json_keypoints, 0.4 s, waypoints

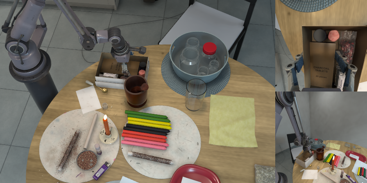R 392 116 38, 17 13 -98, 0 -99 -13, 85. Camera 608 -759 1219, -12 53 -84, 99 15 -4
{"arm": {"points": [371.0, 100.6, 154.9, 391.8, 168.4, 44.8, 392.0, 64.2, 30.8]}}

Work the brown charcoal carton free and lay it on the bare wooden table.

{"arm": {"points": [371.5, 117.6, 160.1, 392.4, 166.1, 41.6, 392.0, 67.3, 42.3]}}
